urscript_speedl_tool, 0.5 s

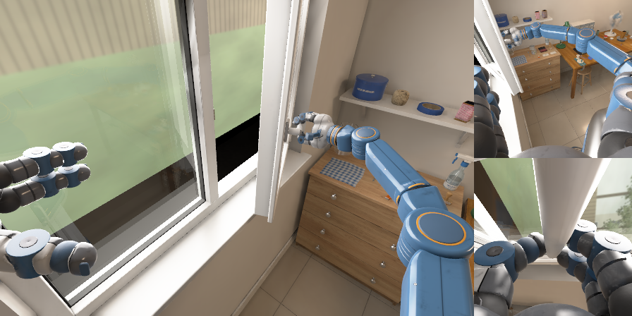R 214 398 736, -63 17 76, 7 -96 27, 8, tips 0 -16 114, 16 12 115, -16 15 115. L -167 178 173, 86 20 47, 48 0 -88, 115, tips 0 72 116, 15 -71 117, -15 -71 117. Camera 1789, 0 58 81, 100 0 0

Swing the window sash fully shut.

speedl(in_tool([0.002, 0.034, -0.001, -0.12, -0.01, -0.14]), a=5) # right
rq_move(255) # right
set_thumb([0.000, 0.000, 0.000]) # right
set_index([0.000, 0.001, 0.002]) # right
set_middle([0.000, 0.000, 0.000]) # right
speedl(in_tool([0.000, 0.000, 0.000, 0.00, 0.00, 0.00]), a=5) # left
rq_move(0) # left
set_thumb([0.000, 0.000, 0.000]) # left
set_index([0.000, 0.000, 0.000]) # left
set_middle([0.000, 0.000, 0.000]) # left
